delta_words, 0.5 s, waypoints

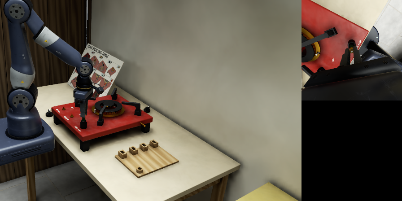R -237 708 1382, 0 100 0, -18 0 -98, 13. Base. Camera 870, 4 41 91, 100 -9 0

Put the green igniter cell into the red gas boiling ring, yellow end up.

R down 21 tipaway 0 close 4 B500500500
